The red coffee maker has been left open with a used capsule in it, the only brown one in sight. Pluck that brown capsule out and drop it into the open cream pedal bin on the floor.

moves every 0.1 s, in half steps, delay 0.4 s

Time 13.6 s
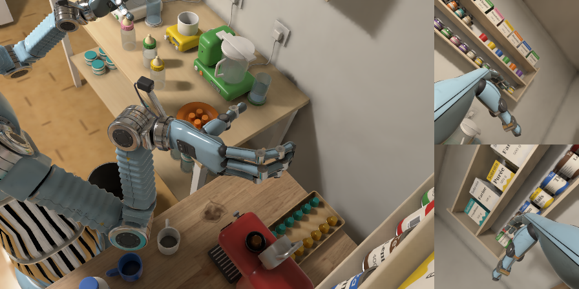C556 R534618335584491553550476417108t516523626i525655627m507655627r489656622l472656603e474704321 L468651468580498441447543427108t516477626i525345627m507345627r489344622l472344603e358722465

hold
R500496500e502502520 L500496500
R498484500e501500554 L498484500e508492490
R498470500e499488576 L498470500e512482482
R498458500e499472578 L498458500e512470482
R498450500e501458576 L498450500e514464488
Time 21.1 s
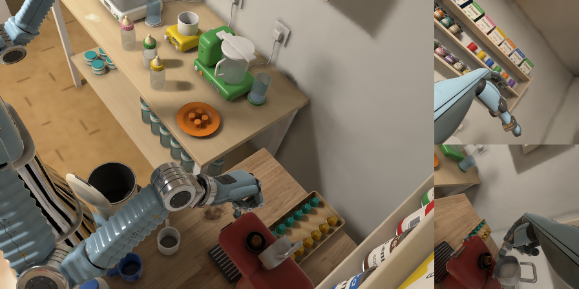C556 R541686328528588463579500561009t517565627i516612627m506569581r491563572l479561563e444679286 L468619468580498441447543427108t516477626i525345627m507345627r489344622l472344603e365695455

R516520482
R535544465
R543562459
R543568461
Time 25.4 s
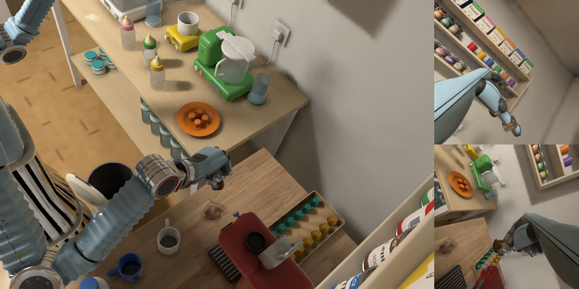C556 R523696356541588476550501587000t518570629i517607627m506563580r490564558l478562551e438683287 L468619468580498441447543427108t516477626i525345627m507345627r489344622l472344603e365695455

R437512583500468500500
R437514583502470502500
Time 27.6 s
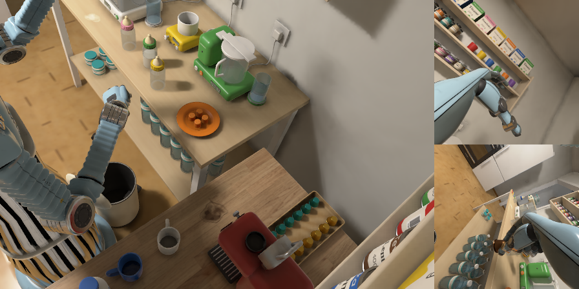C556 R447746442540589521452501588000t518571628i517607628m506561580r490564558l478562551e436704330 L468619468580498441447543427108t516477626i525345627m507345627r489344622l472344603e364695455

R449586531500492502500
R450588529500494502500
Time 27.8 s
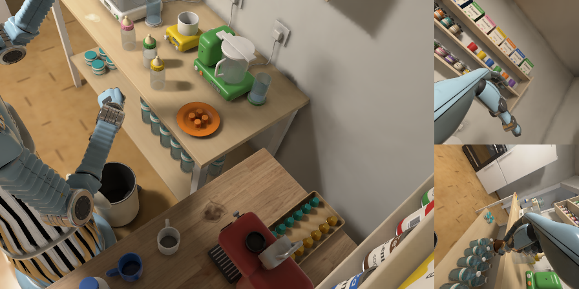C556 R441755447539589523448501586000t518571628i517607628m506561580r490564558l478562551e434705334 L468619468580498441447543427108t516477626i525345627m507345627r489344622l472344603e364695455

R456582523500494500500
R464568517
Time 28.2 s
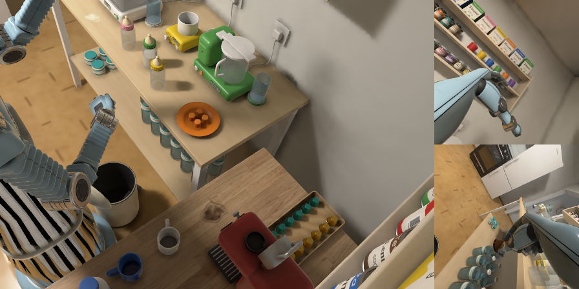C556 R429774455537589525442500582000t518571628i517607628m506561580r490564558l478562551e431705347 L468619468580498441447543427108t516477626i525345627m507345627r489344622l472344603e365695455

hold
Rt497504499i501494499
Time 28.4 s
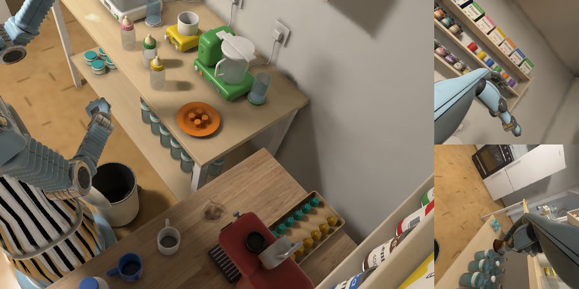C556 R424783457536589526441501580000t518571628i517607628m506561580r490564558l478562551e431704354 L468619468580498441447543427108t516477626i525345627m507345627r489344622l472344603e365695455

Rt497502499i500496499l501500500
R500502500m502502496r500500502l501500502 L500502500
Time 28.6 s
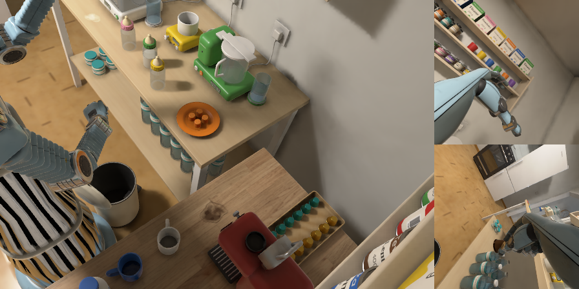C556 R422787459536589526440501580000t518571628i517607628m506561580r490564558l478562551e431703357 L468619468580498441447543427108t516477626i525345627m507345627r489344622l472344603e365695455

R500508500i500497499r500499503e496508500 L500508500e500508498
R500516500m502503497r500499503l501499503e498518500 L500516500e502520496
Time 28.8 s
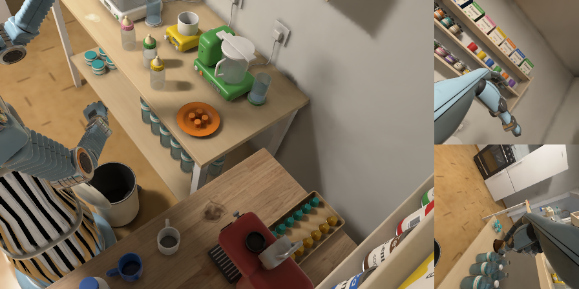C556 R422787458536589526440500580000t518571628i517607628m506561580r490564558l478562551e431703357 L468619468580498441447543427108t516477626i525345627m507345627r489344622l472344603e365695455

R500526498i501495499m502504497r500500502e500528498 L500524500e504528496
R502534500i501496500r500500502e502534500 L500532498e504536496
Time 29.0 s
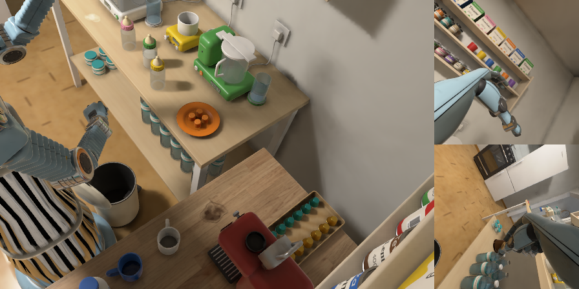C556 R422787458536589526440501580000t518570628i516608628m506560580r490564558l478562551e431703357 L468619468580498441447543427108t516477626i525345627m507345627r489344622l472344603e364695455

R502542500l501500501e502538502 L500540498e502542496
R500548500e500540506 L500546500e498544494
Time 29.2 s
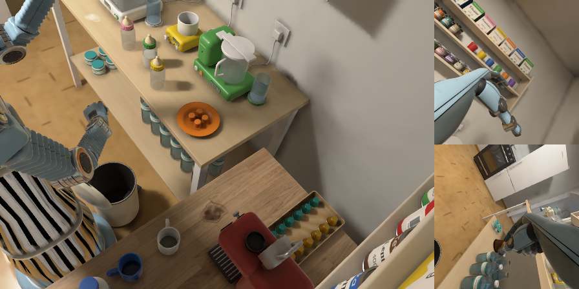C556 R422789458536589526440501580000t518571628i516608627m506560580r490564560l478562553e431705357 L468620468580498441447543427108t516477626i525345627m507345627r489344622l472344603e365697455

R500550500e498538508 L498550500e496546494
R500544500e502540504 L498544500e498544496
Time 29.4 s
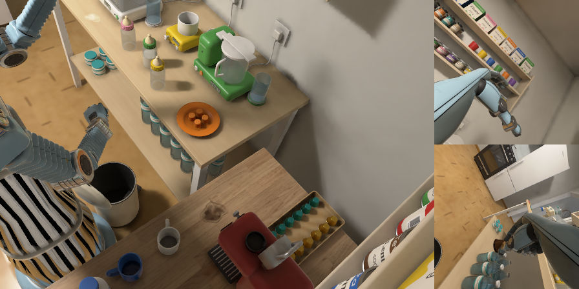C556 R422792458536589526440501580000t518571628i516608627m506561580r490564561l478561554e431709357 L468624468580498441447543427108t516477626i525345627m507345627r489344622l472344603e365701454

R500542500e502540500 L500540500e502542498
R500542500e502540500 L502540498e502542500
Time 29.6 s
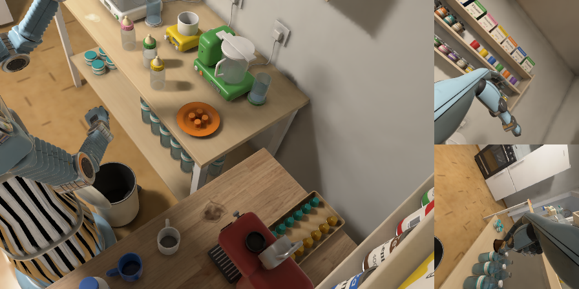C556 R423797458536589526440501580000t518571628i516609628m506562580r490563562l479561555e431713358 L468629468580498441447543427108t516477626i525345627m507345627r489344622l472344603e365706454

R498540500e504542500 L500542500e502542500
R498540498e504542498 L500542500e502542498
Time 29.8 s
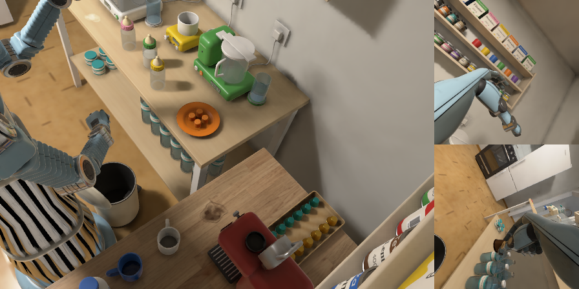C556 R423803458536589526440501580000t518571628i516609628m506562580r490564562l479561555e431717358 L468634468580498441447543427108t516477626i525345627m507345627r489344622l472344603e365711453

R500540498e504540498 L500538500e504542498
R500540500e504540500 L500538498e502542500
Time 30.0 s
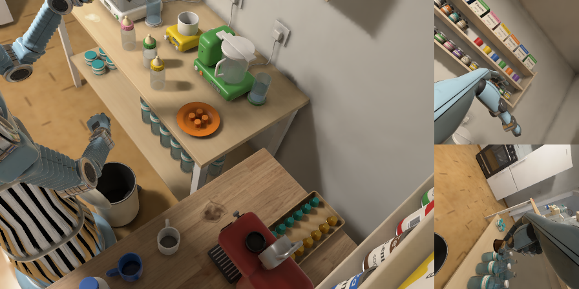C556 R423807458536589526440501580000t518571628i516608628m506562580r490564562l479561555e431722358 L468639468580498441447543427108t516477626i525345627m507345627r489344622l472344603e365716453

R500540500e504540500 L500538498e502542500
R500538500e506540498 L500538500e504542500
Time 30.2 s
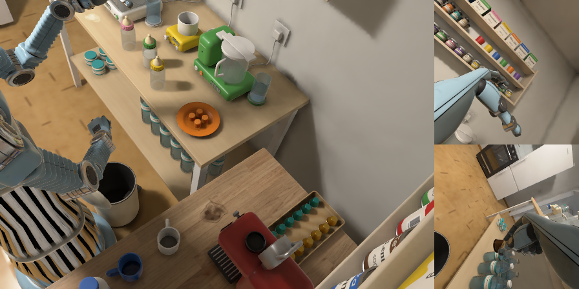C556 R422812458536589526440501580000t518571628i516608628m506562580r490564562l479561555e432727358 L468644468580498441447543427108t516477626i525345627m507345627r489344622l472344603e365721453

R500540500e506540498 L500540500e502542500
R500542500e506540502 L500544500e500544500
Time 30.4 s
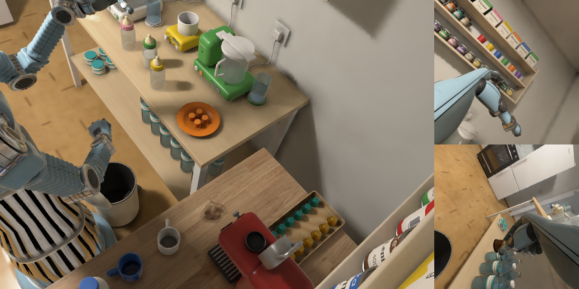C556 R422816458536589526440501580000t518571628i516608628m506562580r490564562l479561555e432731358 L468648468580498441447543427108t516477626i525345627m507345627r489344622l472344603e365725453

R500540500e506540498 L500540500e502542500
R500540500e506540498 L500540500e504542500
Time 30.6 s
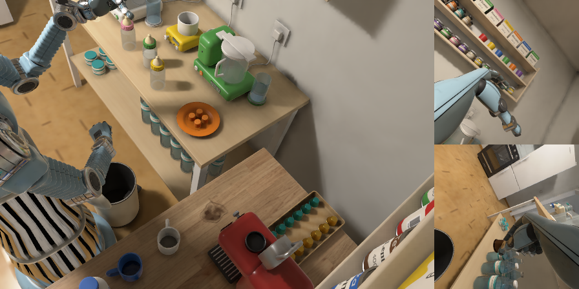C556 R422821458536589526440501580000t518571628i516608628m506562580r490564562l479561555e433736358 L468653468580498441447543427108t516477626i525345627m507345627r489344622l472344603e366730452

R500540498e508540500 L500542498e504544498
R500538498e506542498 L500538498e504542500
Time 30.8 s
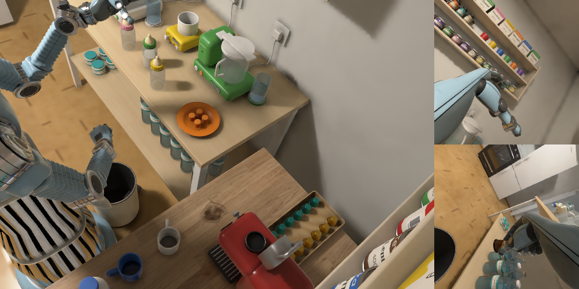C556 R422826458536589526440501580000t518571628i516608628m506562580r490564562l479561555e433740358 L468657468580498441447543427108t516477626i525345627m507345627r489344622l472344603e366735452

R500538500e506542498 L500536500e504540502
R500542500e508540502 L500540500e504542500
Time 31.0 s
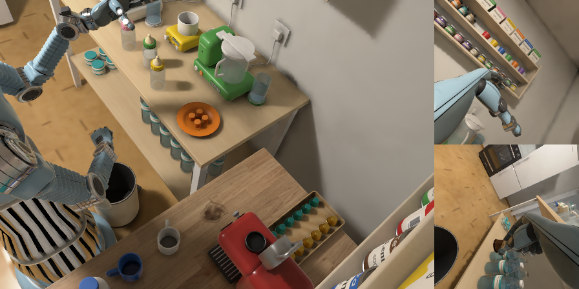C556 R422830458536589526440501580000t518571628i516608628m506562580r490564562l479561555e434745358 L468662468580498441447543427108t516477626i525345627m507345627r489344622l472344603e366740452

R500540500e508542498 L500540500e504544500
R500540500e508542498 L500542500e504544500
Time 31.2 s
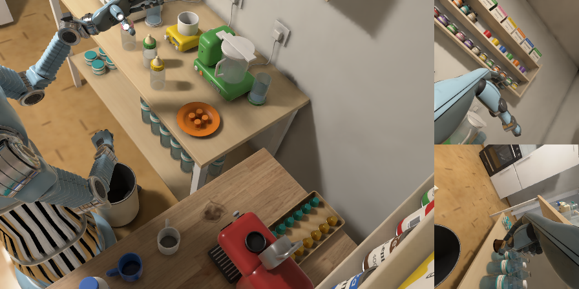C556 R422835458536589526440501580000t518571628i516608628m506562580r490564562l479561555e435750358 L468667468580498441447543427108t516477626i525345627m507345627r489344622l472344603e367745452

R498540500e508542500 L500542498e504544500
R500540500e508542500 L498540500e504544500
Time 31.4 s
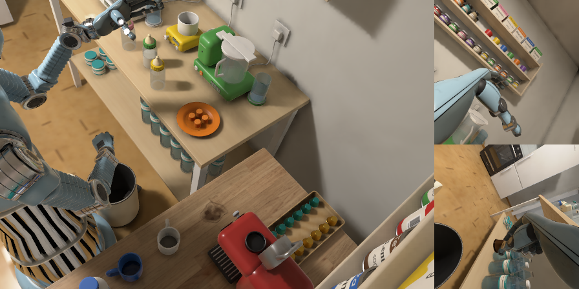C556 R422839458536589526440501580000t518571628i516608628m506562580r490564562l479561555e435754358 L468671468580498441447543427108t516477626i525345627m507345627r489344622l472344603e367749452

R500540498e506542498 L498538500e506544500
R500534500e502544494 L500534498e508542502
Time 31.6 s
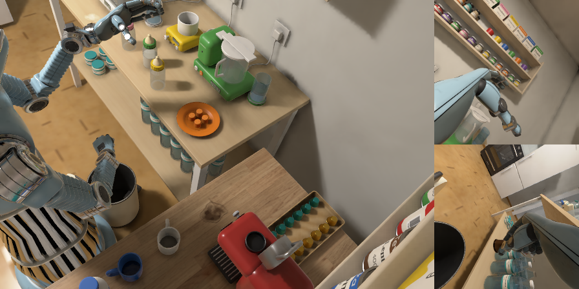C556 R422844458536589526440501580000t518571628i516608628m506562580r490564562l479561555e436759358 L468675468580498441447543427108t516477626i525345627m507345627r489344622l472344603e368754452

R500526500e498548486 L500526498e514538506
R502520498e500534488 L500518498e512528504
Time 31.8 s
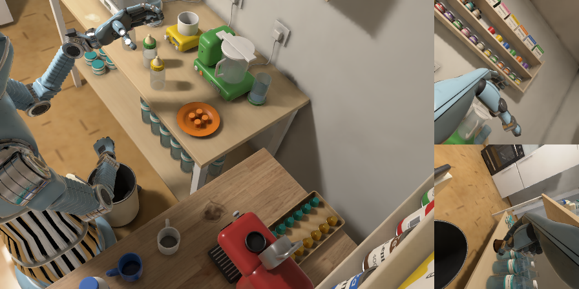C556 R422849458536589526440501580000t518571628i516608628m506562580r490564562l479561555e437764358 L468680468580498441447543427108t516477626i525345627m507345627r489344622l472344603e368759452

R502510500i501494499e506514498 L498508498e506514500
Ri501495499e506500504
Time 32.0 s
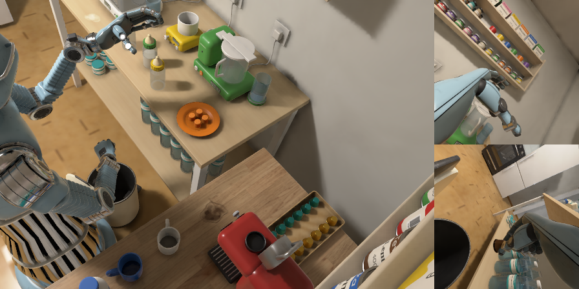C556 R422853458536589526440501580000t518571628i516608628m506562580r490564562l479561555e437769358 L468685468580498441447543427108t516477626i525345627m507345627r489344622l472344603e369764452

hold
hold
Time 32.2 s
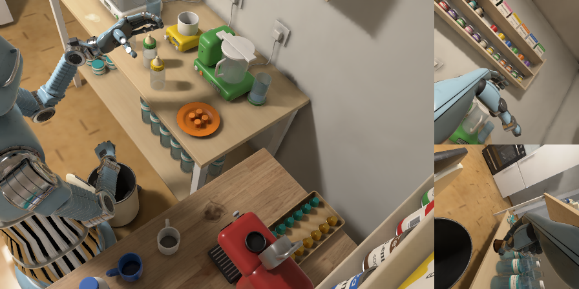C556 R422856458536589526440501580000t518571628i516608628m506562580r490564562l479561555e437773356 L468687468580498441447543427108t516477626i525345627m507345627r489344622l472344603e370768453

R500500500
hold
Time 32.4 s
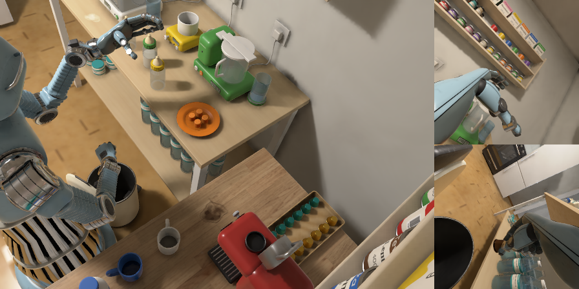C556 R423856458536589526440500580000t518571628i516608628m506562580r490564562l479561555e438773356 L468688468580498441447543427108t516477626i525345627m507345627r489344622l472344603e371768453

Rt498501500i500498500m501501499
Rt499500500i500499500m500501500l501500500
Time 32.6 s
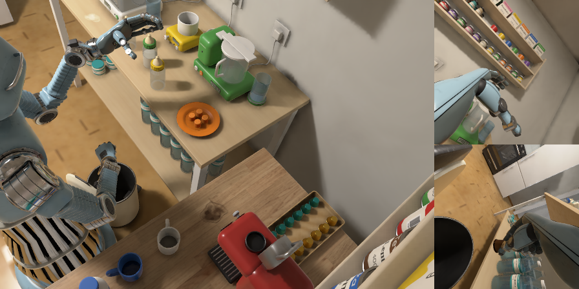C556 R423856458536589526440501580000t518571628i517608628m506562580r490564562l479561555e438773356 L468688468580498441447543427108t516477626i525345627m507345627r489344622l472344603e370768453

Rt500497500i500502500l500501500
Rt499494500i500504500l499500500
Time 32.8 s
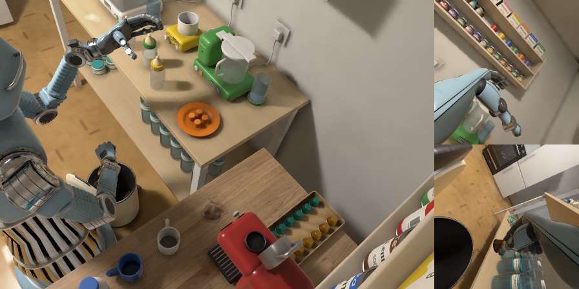C556 R423856458536589526440501580000t518571628i517608628m506562580r490564562l479561555e438773356 L468688468580498441447543427108t516477626i525345627m507345627r489344622l472344603e370768453

Rt499493502i500509500m501502500r500500502l500500502
Rt498482499i500518500m501503500l501500502
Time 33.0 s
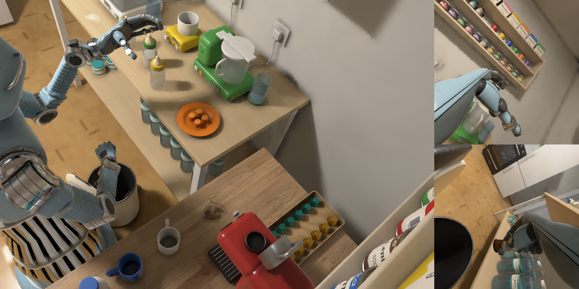C556 R423856458536589526440501580000t519570628i516609628m506562581r490564562l479561555e438773356 L468688468580498441447543427108t516477626i525345627m507345627r489344622l472344603e370768453

Rt498485499i500512500r500501504
Rt498491498m501503500r500501504l501500502
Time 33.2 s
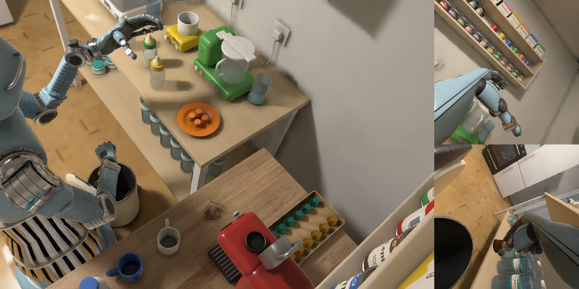C556 R423856458536589526440501580001t519568628i517610628m506562581r490564562l478562555e438773356 L468688468580498441447543427108t516477626i525345627m507345627r489344622l472344603e370768453

Rm501502500r500501504l501500502
Rm501502500l501500502
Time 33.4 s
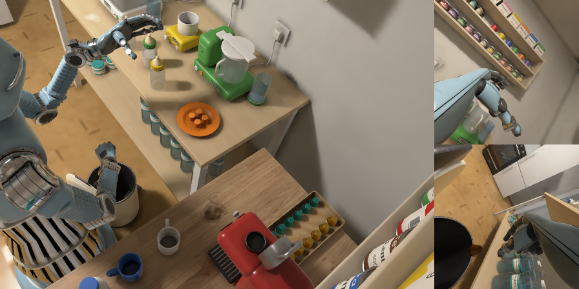C556 R423856458536589526440501580013t518561630i516618628m506563581r490564564l478561557e438773356 L468688468580498441447543427108t516477626i525345627m507345627r489344622l472344603e370768453

R498488500t499501500m500502500r500500502l501500502
R498464504m500502500r500500502l501500502
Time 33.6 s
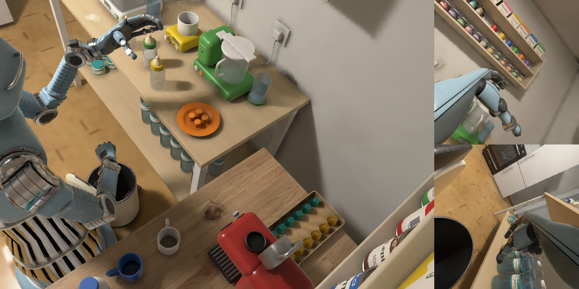C556 R423856458536589526440501580027t517552628i516625628m506566581r490564566l478562557e438773356 L468688468580498441447543427108t516477626i525345627m507345627r489344622l472344603e370768453

R498438510m500502500
R498418522r500499502l501500502
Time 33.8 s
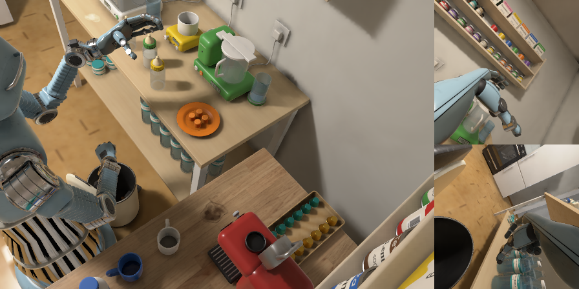C556 R423856458536589526440501580027t517552628i516625628m507567582r490564568l479561559e438773356 L468688468580498441447543427108t516477626i525345627m507345627r489344622l472344603e370768453

R499414532
R499422538
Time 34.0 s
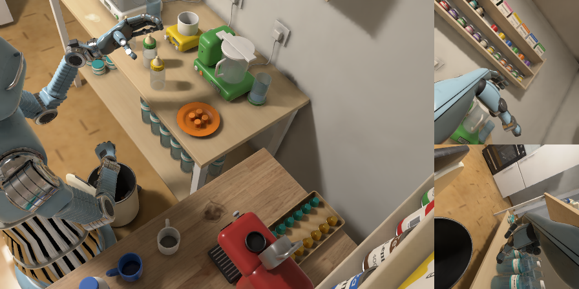C556 R422852459536590526440500580026t517553628i516625628m507567582r491564569l479561560e436774354 L468688468580498441447543427108t516477626i525345627m507345627r489344622l472344603e370768453

R499444532l501499501
R500472518
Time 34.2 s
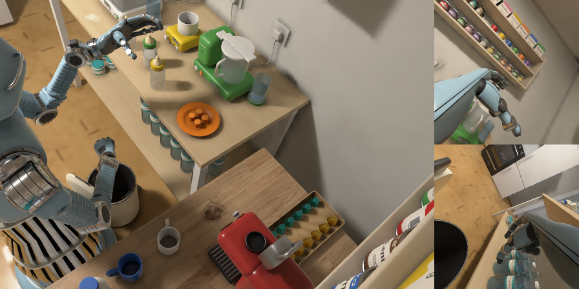C556 R422843461536589526440500580027t517553628i516625628m507568582r491564570l479561561e434775351 L468688468580498440447543427108t516477626i525345627m507345627r489344622l472344603e370768453

hold
R498500500
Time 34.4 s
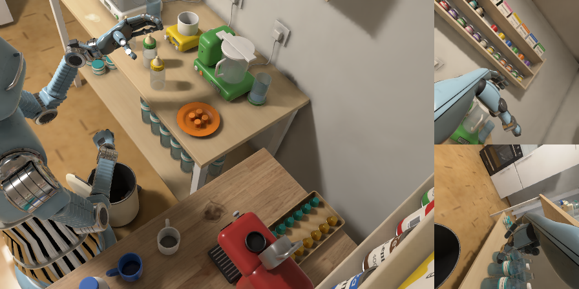C556 R422835465536590526440501580027t517553628i516625628m507569582r491564571l479561562e433775353 L468688468580498441447543427108t516477626i525345627m507345627r489344622l472344603e370768453

hold
hold
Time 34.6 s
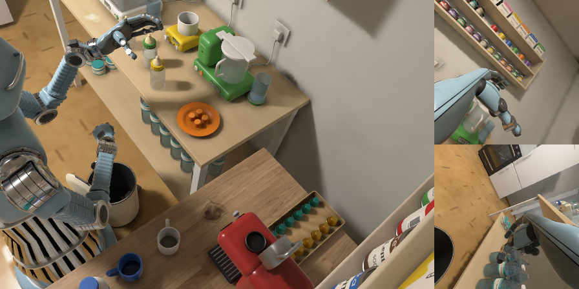C556 R422831467536590526440501580027t517553628i516625628m507569582r491563571l480560563e433775354 L468688468580498441447543427108t516477626i525345627m507345627r489344622l472344603e370768453

hold
hold
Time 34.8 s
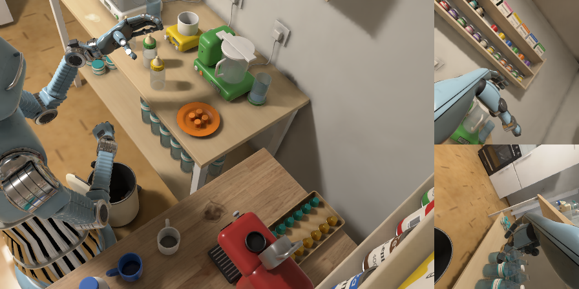C556 R422831467536589526440501580027t517553628i516625628m507569582r491563571l480560563e433775354 L468688468580498441447543427108t516477626i525345627m507345627r489344622l472344603e370768453

hold
hold
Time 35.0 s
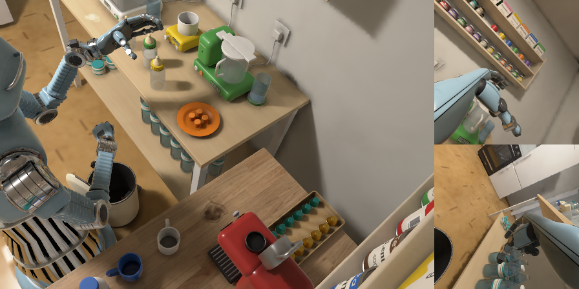C556 R422831467536589526440501580027t517553628i516625628m507569582r491563571l480560563e433775354 L468688468580498441447543427108t516477626i525345627m507345627r489344622l472344603e370768453

hold
hold
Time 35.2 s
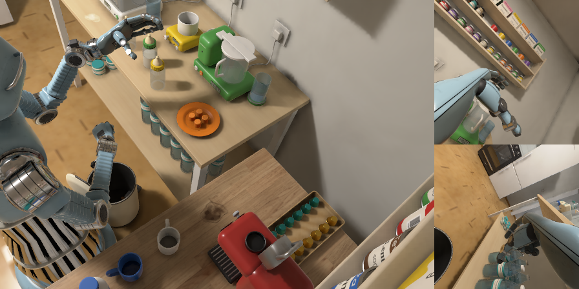C556 R422831467536589526440501580027t517553628i516625628m507569582r491563571l480560563e433775354 L468688468580498441447543427108t516477626i525345627m507345627r489344622l472344603e370768453

hold
hold
